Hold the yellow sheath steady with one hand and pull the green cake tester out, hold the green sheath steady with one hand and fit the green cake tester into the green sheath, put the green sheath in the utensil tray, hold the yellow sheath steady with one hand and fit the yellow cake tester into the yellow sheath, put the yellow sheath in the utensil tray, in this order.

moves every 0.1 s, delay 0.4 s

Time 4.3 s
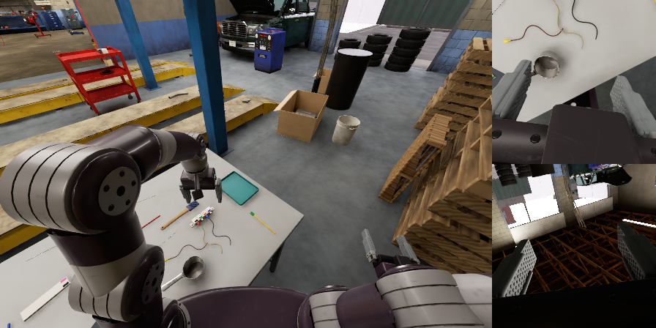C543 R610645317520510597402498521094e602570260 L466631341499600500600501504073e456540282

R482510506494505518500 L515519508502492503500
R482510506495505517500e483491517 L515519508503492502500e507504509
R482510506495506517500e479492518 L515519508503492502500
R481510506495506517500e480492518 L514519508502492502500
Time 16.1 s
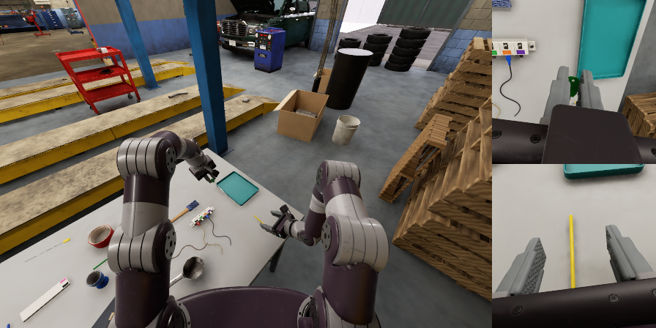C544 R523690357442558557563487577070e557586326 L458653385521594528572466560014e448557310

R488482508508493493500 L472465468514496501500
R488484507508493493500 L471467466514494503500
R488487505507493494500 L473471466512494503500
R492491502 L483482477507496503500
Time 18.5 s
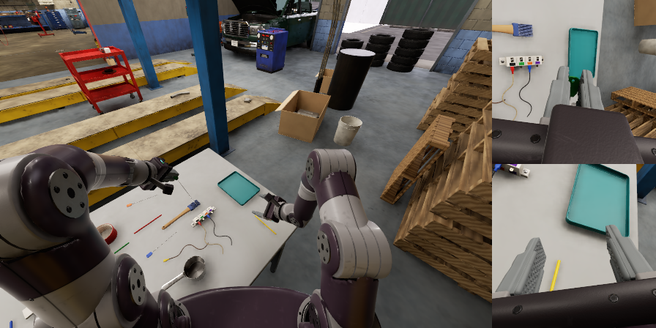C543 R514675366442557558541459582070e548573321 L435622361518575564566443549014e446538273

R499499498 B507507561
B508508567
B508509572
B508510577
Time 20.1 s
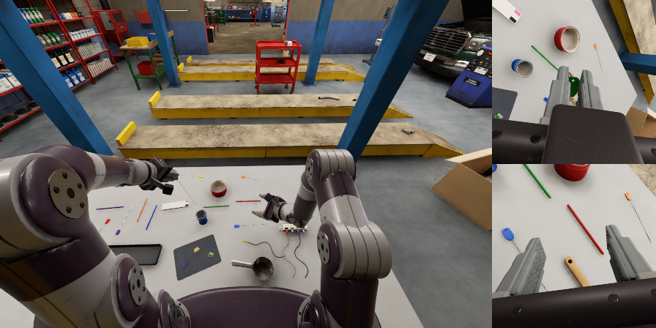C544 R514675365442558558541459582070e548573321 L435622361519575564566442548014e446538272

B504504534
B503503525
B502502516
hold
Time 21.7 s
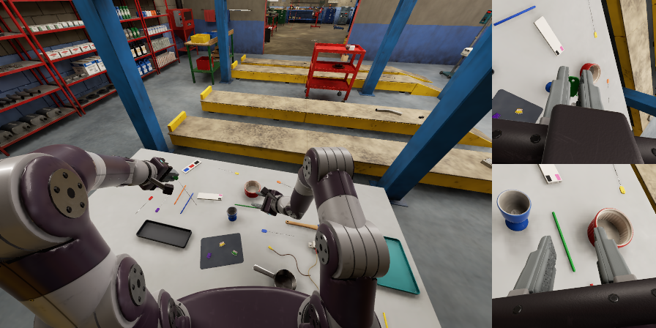C543 R511672373443560556535456582045e546571321 L435622361518575564566443549014e446538272

R499494506501500498500
hold
hold
hold
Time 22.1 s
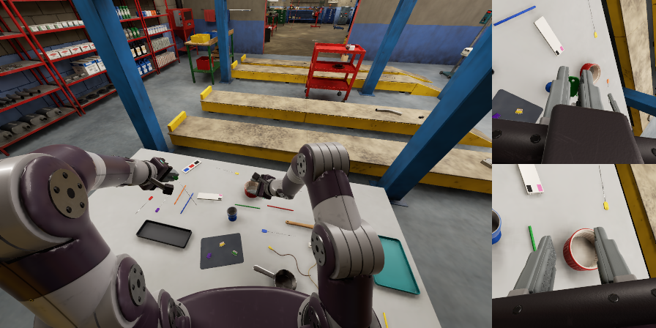C543 R507665386447564556525449582045e541567319 L435622361518575564566443549014e446538272

R498498501501500499500
R493495508502500495500
R486490517504501490500
R480485522505502485500
R479484524503504482500
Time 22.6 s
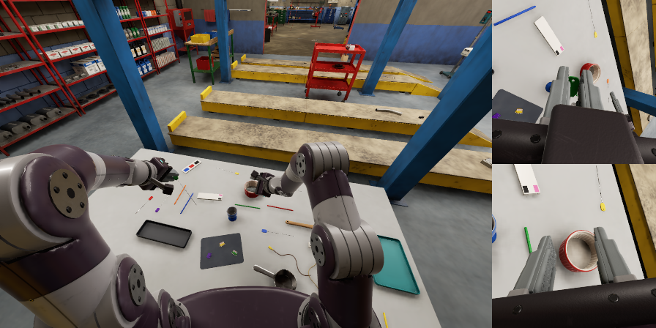C543 R507664386448564557526448582045e541567319 L435622361518575564566443549014e446538272

R488489522499508481500e475498498
R504503515491512482500
R516519503482514485500
R517528490476512490500
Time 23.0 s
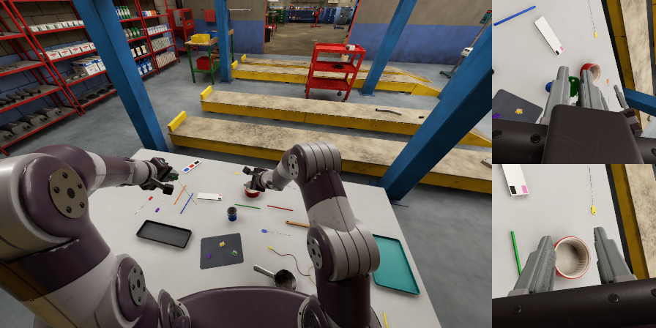C544 R500660394460568561518440578045e532566317 L435622361518575564566443549014e446538272

R505529477471507497500
R491524470472502503500
R479516469475499508500
R475508472479497510500
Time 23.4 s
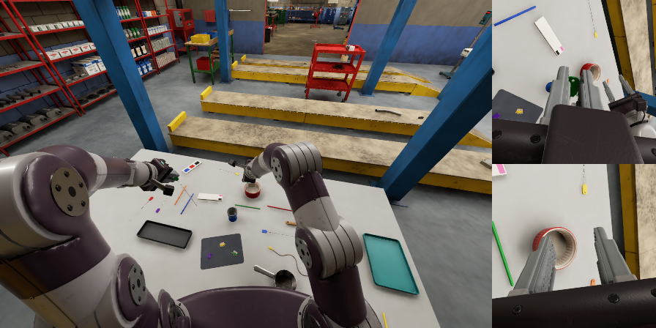C543 R502665399487585552518451585045e527570321 L436623361518575564566443549014e446538273

R478502479484496510500
R486499488491496507500
R495499495496498504500
hold
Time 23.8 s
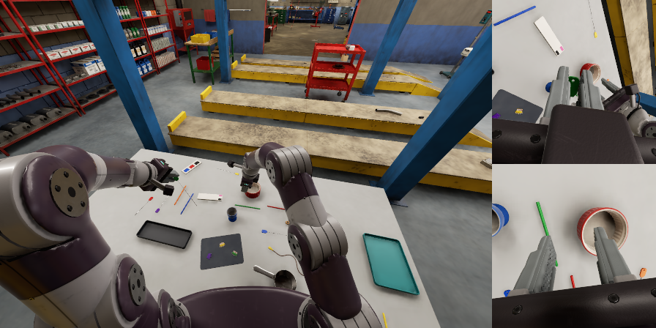C544 R497674387483597517521487597045e525576325 L435623361518575564566443549014e446538272

hold
hold
R501518498
R501534498
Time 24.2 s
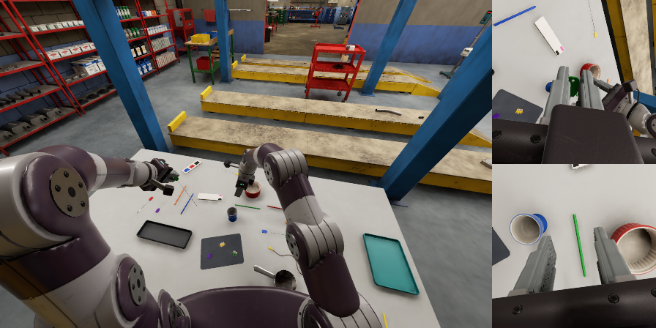C544 R492674383475597504518500598045e525578326 L435623361518575564566443549014e446538272

R501527499
R501510499
hold
R501499498501500500500
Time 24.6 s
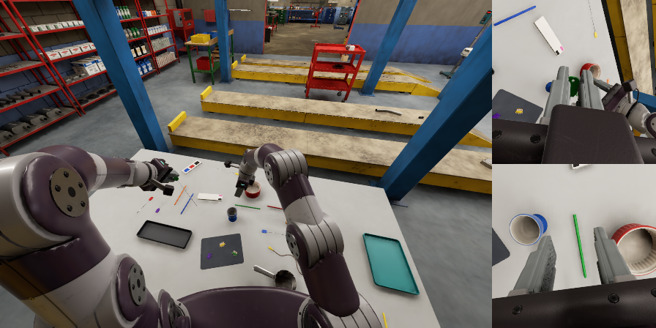C543 R492679383475597504518501598045e524583328 L435623361518575564566443548014e446538273

hold
R500499500
hold
R501501499500500500480
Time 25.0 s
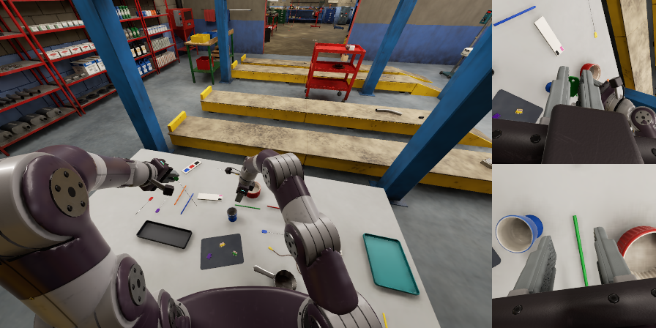C544 R492684382475597504518500598045e524584328 L435623361518575564566443549014e446538272

R503512499
R505524499
R505530500
R505531499
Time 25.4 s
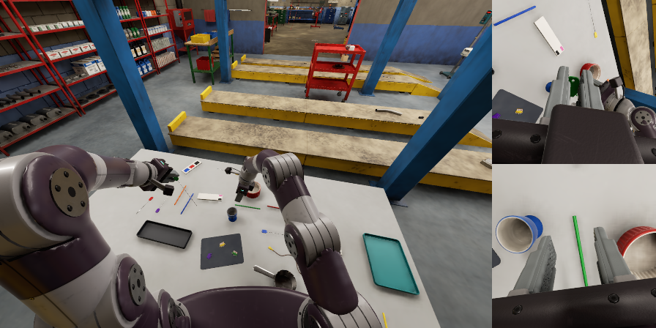C544 R492684383475597505518500598045e524584329 L435623361518575564566443549014e446538272

R504527499
R503521499
R502514499
R501510498
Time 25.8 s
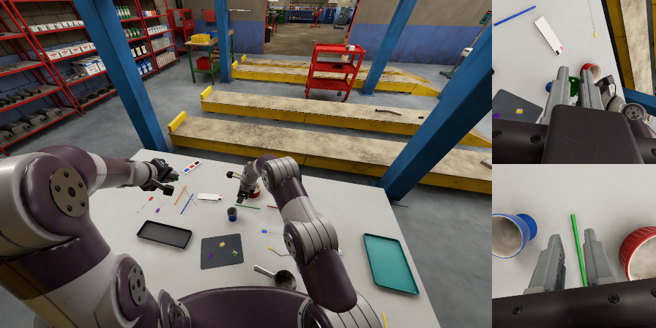C544 R493694383475597504518500598025e524592332 L435623361518575564566443549014e446538272

R500507499
R500505499
hold
hold
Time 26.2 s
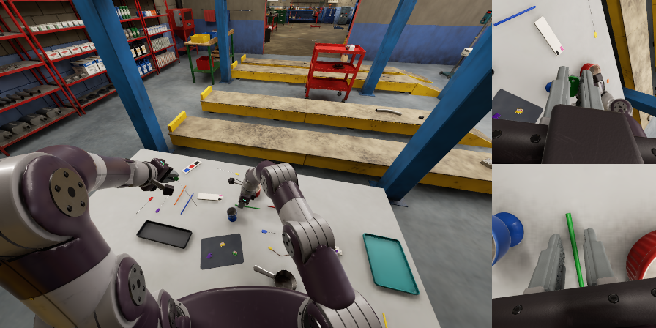C544 R494702383475597504518500598025e524597333 L435623361518575564566443549014e446538272

hold
R500501499
R500500499500500500475
hold
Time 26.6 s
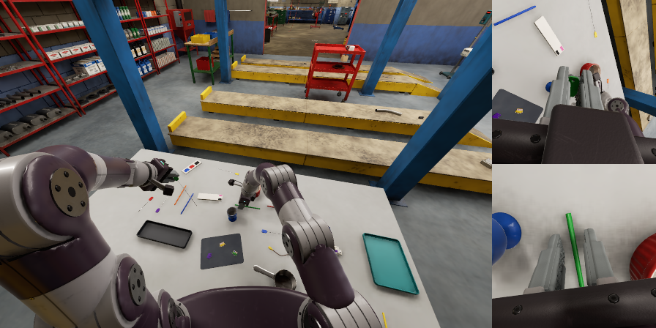C543 R494704383475597505518500598025e524599334 L435623361518575564566443548014e446538273

hold
hold
hold
hold
R501489499 L508499504500503499500
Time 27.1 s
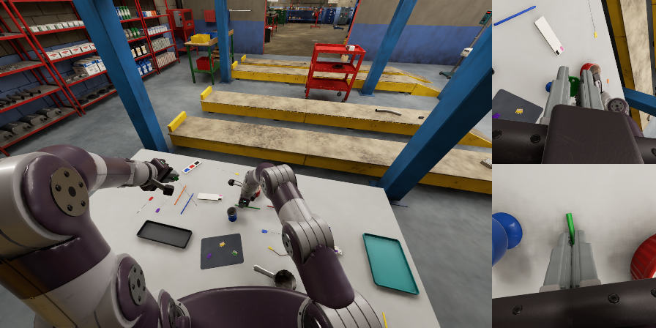C543 R494704383475597504518500598005e524599334 L435623361518575564566443548014e446538273

R501478499 L514500509500506497500
R500467499 L518501512501508496500
R500462496499501501500 L518500511501508496500
R498458489497505503500 L518499511501507496500
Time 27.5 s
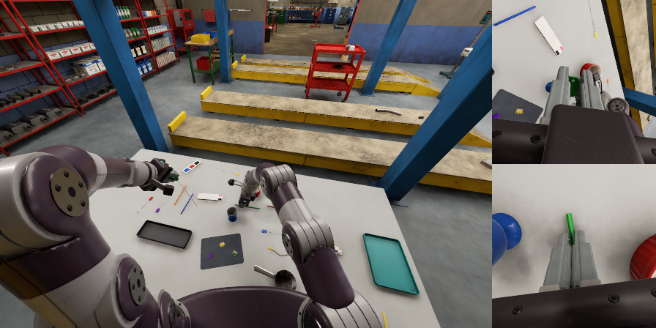C543 R494703383475597504518500598005e524598333 L437623362520575563566442548014e446538273

R496457481494510505500 L519499510501507496500
R495461474492513507500 L520500510501508496500
R494466471491515508500 L520500510501508496500
R494468471491515508500 L520501510500507496500
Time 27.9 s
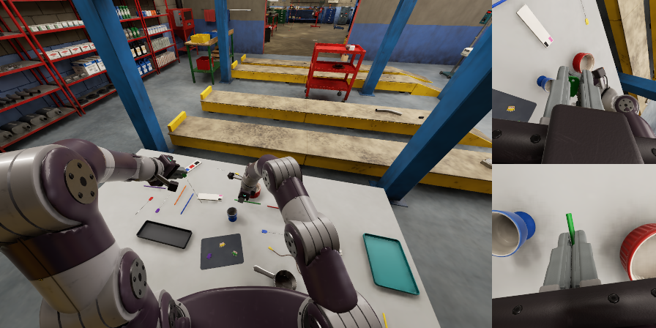C544 R494688381473596505521501598005e525585329 L444624367531573561568438540014e445540279

R493468471491515509500 L520500511500507496500
R493468470491515509500 L518499513501507497500
R493467470490515509500 L516500515501507497500
R494467470490515509500 L514500517501507496500
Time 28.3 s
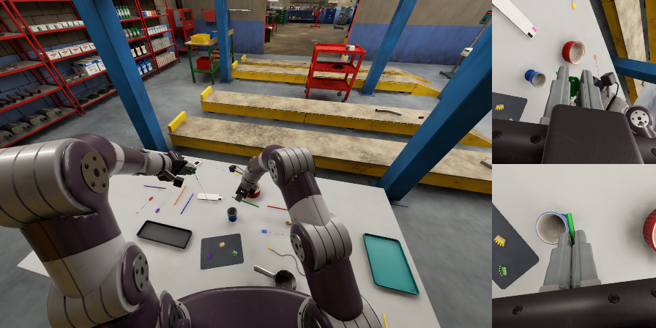C544 R491673370464593501540515590005e528571322 L452624372541571557568434532014e444542285

R493467470490515510500 L513499516501506496500
R493467471490514510500 L510499507501504498500
R493467470490514510500 L507499497
R493466470490514510500 L505499492
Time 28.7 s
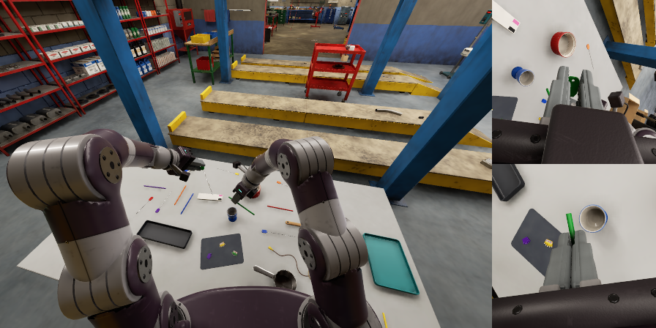C543 R488661360454589499554529579005e530562315 L458625378549569553568432526014e444544290

R493466470490514510500 L504499491
R493466470489514510500 L503499492
R493466471489513510500 L503500492
R493466471490513511500
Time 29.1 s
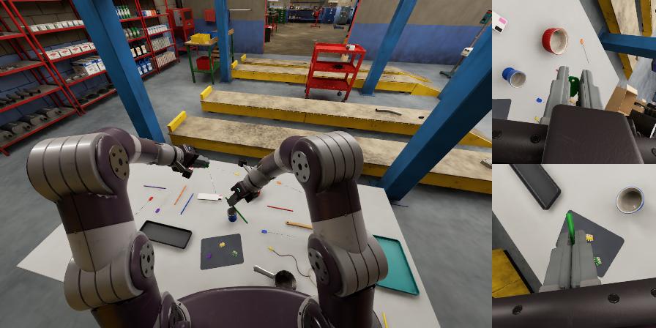C544 R485646347440580500565549558005e534549300 L462625380554567551567430522014e444546294

R494469473491512510500 L501499497
R496480482494507507500
R498492493497502503500
R500498499
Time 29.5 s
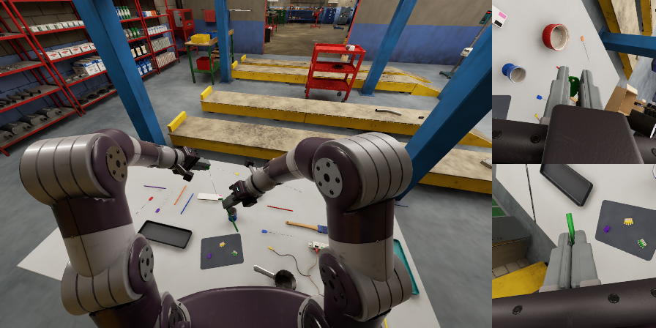C543 R482632335430571502567565536005e538542287 L463625377553567551567430522014e444545293

hold
hold
hold
hold
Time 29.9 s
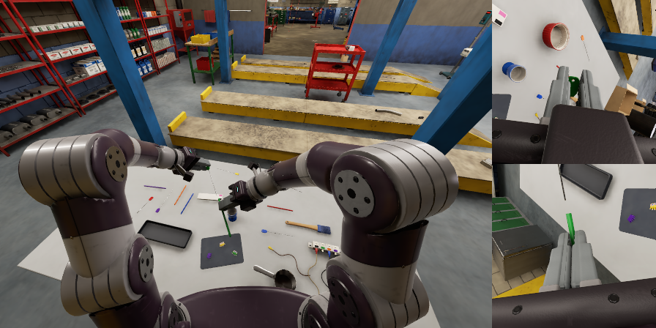C543 R481627331426567503565571528005e540540282 L463625377553567551567430522014e444545293

R500499498 L501499498
R500499498
hold
hold
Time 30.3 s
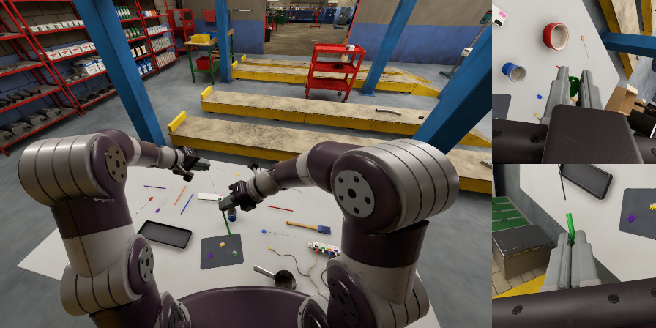C543 R481627331426567503565571528005e540540282 L463625377553567551567430522014e444545293

L503498495
L505497491
L504498492
hold
hold
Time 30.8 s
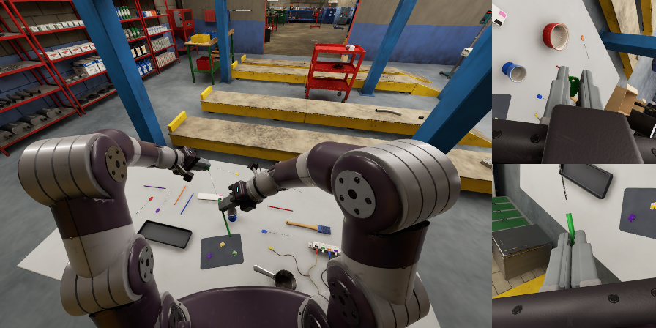C543 R481627330426567503565571528005e540540281 L463625376553567551567430522014e445545292

hold
hold
hold
L501498499
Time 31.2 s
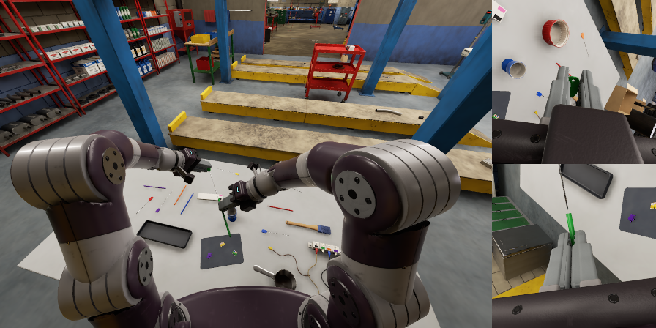C543 R481627331426567503565571528005e540540282 L464624375553567551567430522014e445544291

hold
L500499500
hold
hold
L502499497
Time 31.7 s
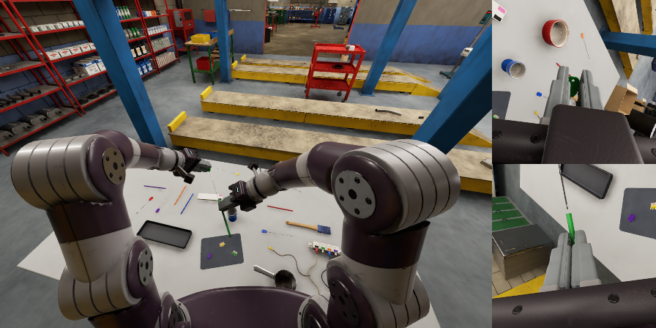C543 R481627331426567503565571528005e540540281 L464624375553567551567430522014e445544291

L502499495
L502499494
L502499495
L502500496
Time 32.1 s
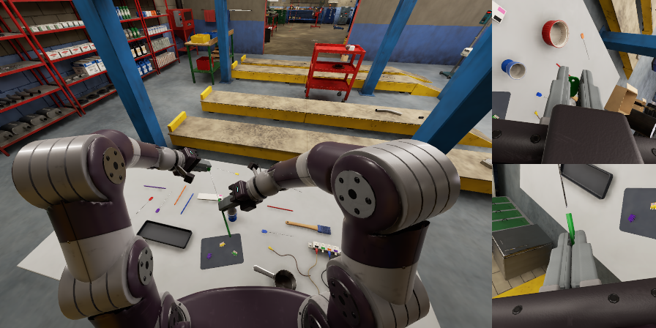C543 R481627331426567503565571528005e540540281 L464624375553567551567430522014e445544291

L502500496
hold
hold
hold
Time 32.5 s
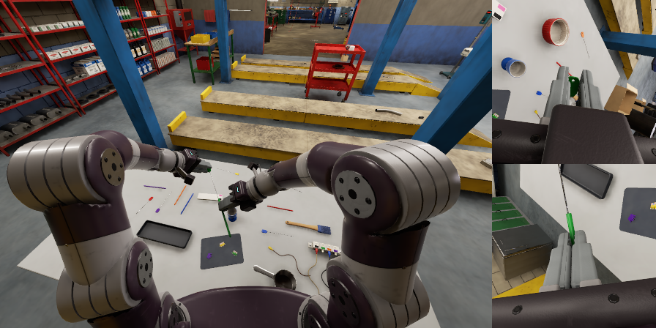C543 R481627331426567503565571528005e540540281 L465624373553567551567430522014e445544290

L503499493
L505500487
L507500481
L509500477500500500500
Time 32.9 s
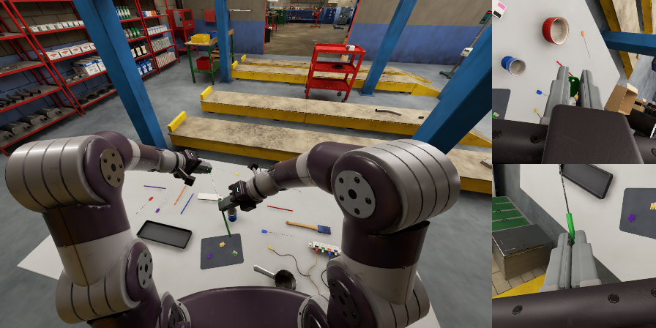C543 R481627331426567503565571528005e540540281 L465624373553567551567430522014e446543289

R501499499500501500500 L509500476
L509501477
L509501477
L509501476
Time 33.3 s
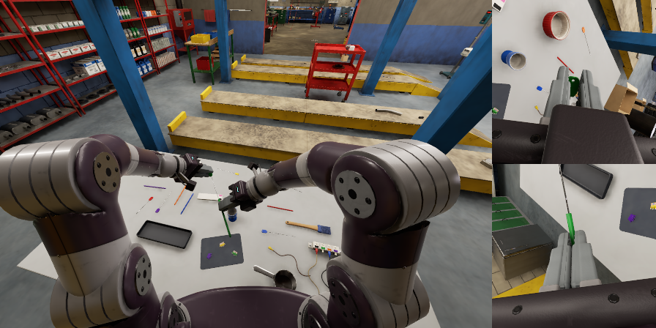C543 R481627330426567503565571528005e540540281 L467625366553567552567429522014e447541284

L510500476
L510500476
L509500476
L508500477e504501479
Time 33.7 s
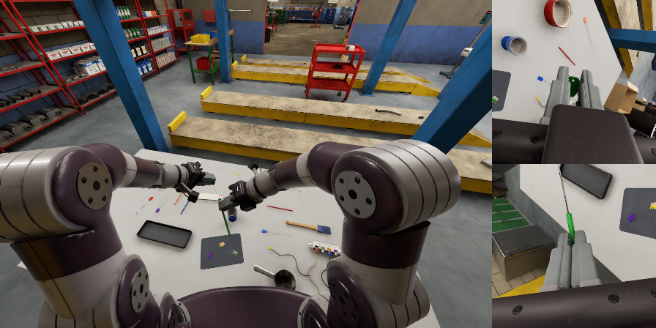C543 R481627331426567503565571527005e540540281 L470625358553567552567429522014e449540278

L507500483
R500499499 L505500489
L503499493
L502500494
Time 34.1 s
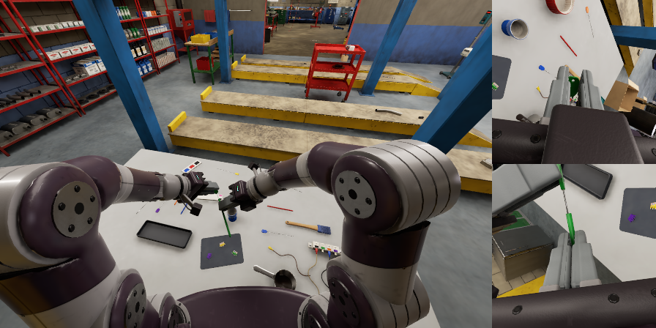C543 R481627331426567503565571528005e540540282 L474625348553567552567430522014e451538271

L502500494
L503500494
hold
L502500495
